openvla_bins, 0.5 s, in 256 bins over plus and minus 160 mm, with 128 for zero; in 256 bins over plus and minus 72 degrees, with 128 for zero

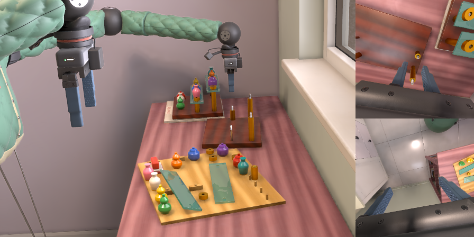R -174 -16 990, 7 95 31, 4 -32 95, 110. L 207 -120 2057, 8 95 31, 8 -32 94, 34. Base. Camera 1463, -7 -95 -31

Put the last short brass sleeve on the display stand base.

129 129 127 128 128 128 255 131 159 46 128 128 128 79 128 128 128
